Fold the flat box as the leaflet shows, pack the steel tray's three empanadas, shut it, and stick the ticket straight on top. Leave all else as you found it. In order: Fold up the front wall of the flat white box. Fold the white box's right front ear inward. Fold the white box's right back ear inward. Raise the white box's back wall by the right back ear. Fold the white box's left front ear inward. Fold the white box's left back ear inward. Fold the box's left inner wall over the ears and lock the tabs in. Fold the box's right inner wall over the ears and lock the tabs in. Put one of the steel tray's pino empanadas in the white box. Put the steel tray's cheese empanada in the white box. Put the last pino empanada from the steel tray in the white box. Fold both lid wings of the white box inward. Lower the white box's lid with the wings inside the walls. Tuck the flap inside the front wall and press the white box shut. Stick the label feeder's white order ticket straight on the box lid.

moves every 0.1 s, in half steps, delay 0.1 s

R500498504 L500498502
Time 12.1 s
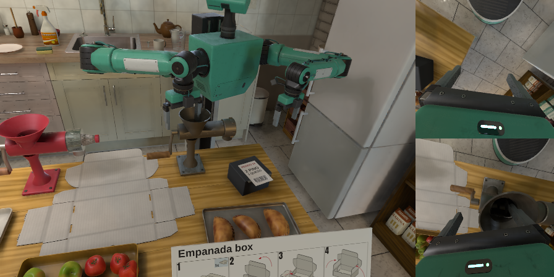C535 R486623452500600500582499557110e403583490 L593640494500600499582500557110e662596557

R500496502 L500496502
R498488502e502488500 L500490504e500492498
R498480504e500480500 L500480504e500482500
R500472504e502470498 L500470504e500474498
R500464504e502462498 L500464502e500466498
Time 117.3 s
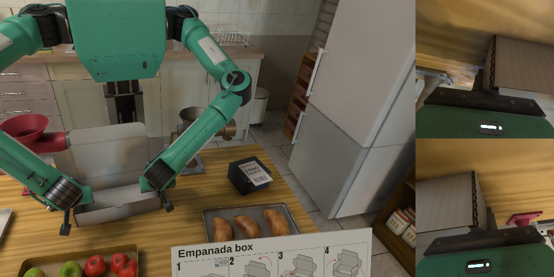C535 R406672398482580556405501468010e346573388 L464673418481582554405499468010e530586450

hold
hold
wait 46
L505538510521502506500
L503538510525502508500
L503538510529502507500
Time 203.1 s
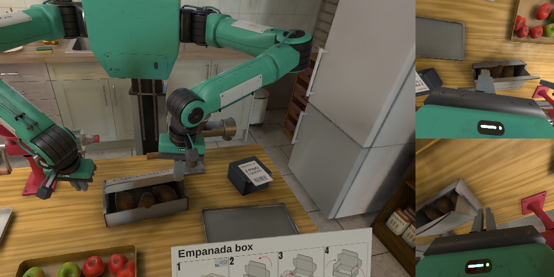C535 R419643388500595530400499504007e346553413 L488622380491600498401491490000e564549439

R508498558488534499500
R516498557488534499500 L500498502
R537500553488534501500e512482497
R563500550488532501500e543484486
R587500544488528501500e564488479
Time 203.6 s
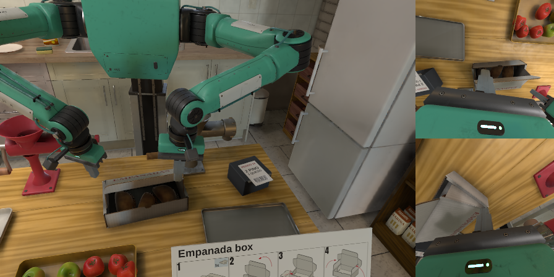C535 R425643402507598517406501534000e340548416 L488622380491600498401491490000e564549439

R599502540490526499500e580494478
R602504538490524499500
R598502536490522499500 L496496502
R582506532490520499500 L487500509502494502500
R561512524492516499500e565508491 L478506518506486503500
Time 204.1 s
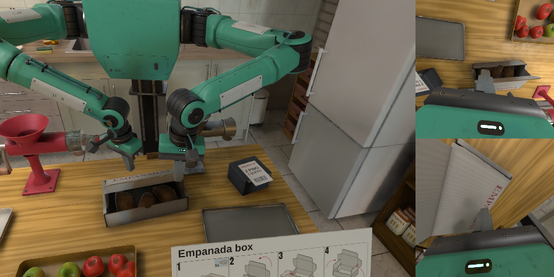C535 R450644412509599506416505554000e361546410 L488622380491600498401491489000e564550439

R532524515e544512496 L468508525509478507500e491512491
R511532507 L463512528511476509500
R500534502500500500500 L466520526511480507500
R498524500 L472524519509486505500
R496522500 L480544516506492503500
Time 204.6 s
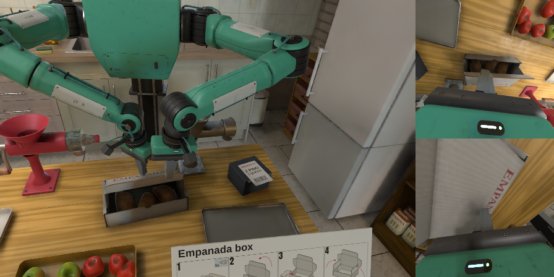C535 R457652414510599503419506558000e372549409 L480626385485599505405487471000e562552437

R498520502 L485560514504496504500
R498522502 L489568511504500502500
R496522504 L487568511504502502500
R497520506 L486560505504502502500
R497520506 L490550499504500500500
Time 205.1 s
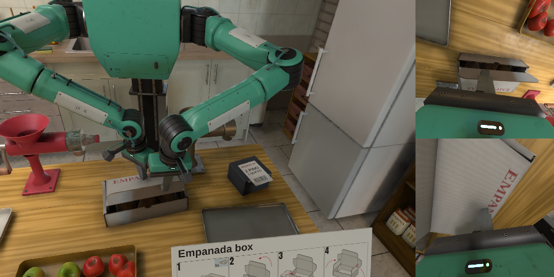C535 R457656413510599502419507558000e373553409 L477642387482598509406486468000e559561436

L493540487504500498500
R495510509 L490532481504502498500
L490528477
L488528479502500498500
L490526479502500496500
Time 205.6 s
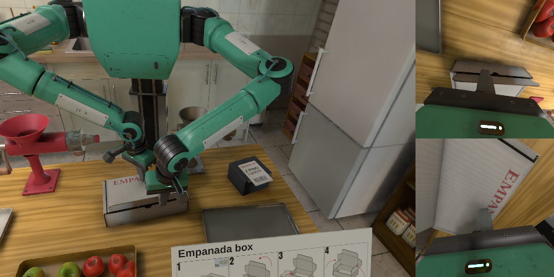C535 R457658413510599502419507558000e373554409 L476652382484598512406488468000e554567432

L490524481504500496500
L492524481
L490522483502502500500
hold
L494502499
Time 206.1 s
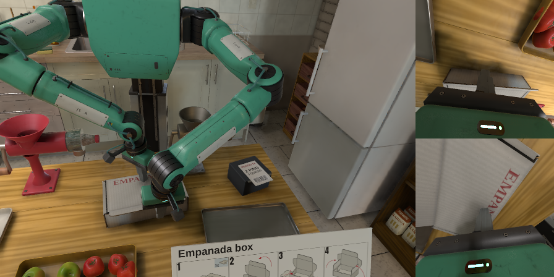C535 R457658413510599502419507558000e373554409 L474658377486598515406491468000e546571429

hold
hold
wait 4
R495508509 L502480496
R495510509502502502500 L503464490500502498500
R497512506 L503452490
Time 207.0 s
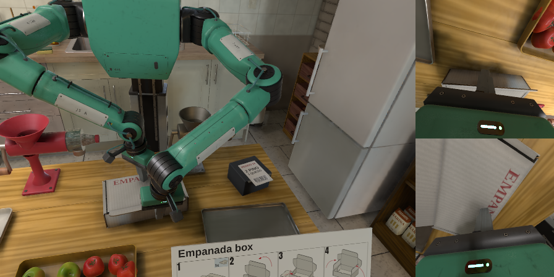C535 R457658413510599502419507558000e373554409 L474657376486598515406491468000e546571429

R497512506502502500500 L502452498500502500500e502472496
R496514504 L501460510
R496514504502502500500 L498474520
L493492529
R497514506 L491504529
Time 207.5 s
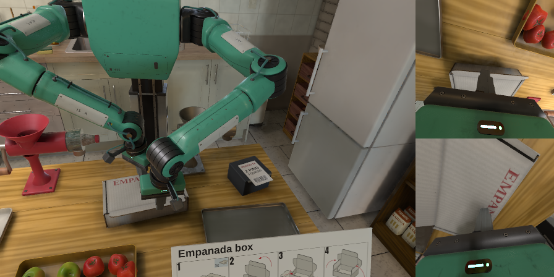C535 R457658413510599501420507559000e373555409 L475647377486598515405491470000e548565429

L494518519
L496530504
L497538492
L497542488
L493546489
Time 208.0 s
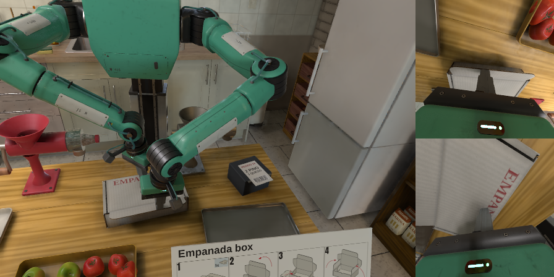C535 R457658413510600501420507560000e373555409 L474652379487598515405492469000e548567429

R496516504 L489546489502502502500
L489544493
R498516504 L492542499502500502500
L494540505
R496518504 L495534507
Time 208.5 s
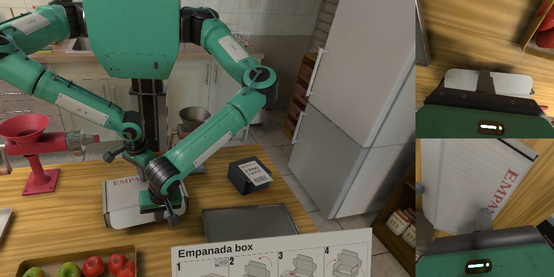C535 R457658413510599501420507560000e373554409 L473663377486598517405492470000e543574428

R496518504 L497524506
L500514502
L503506490
L506502479
L508500475
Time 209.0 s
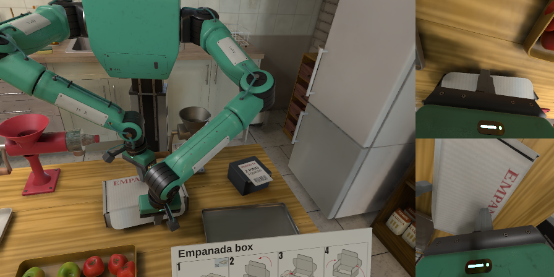C535 R457657412510599501420507560000e373555409 L472667377486598517405491470000e542577428

L508498477
L505496485
hold
hold
hold
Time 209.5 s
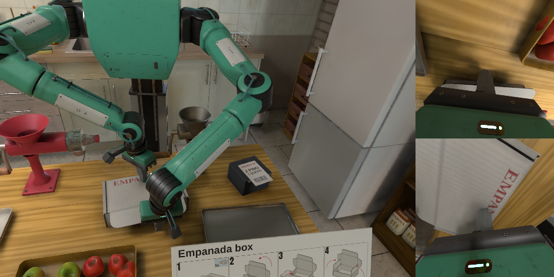C535 R457658412510599501420507560000e373555409 L474667372486598517405491470000e540577427

hold
hold
L500500500
hold
hold
hold
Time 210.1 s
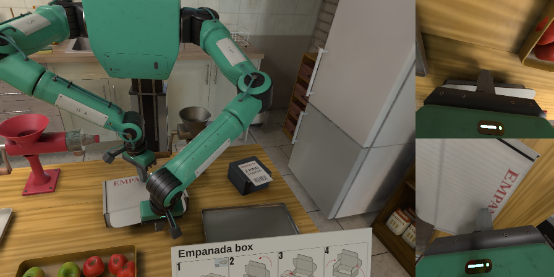C535 R457658412510599501420507560000e373555409 L474667372486598517405491470000e540577427

L500480500
L500462500
L502452500
L499458506
L496472517
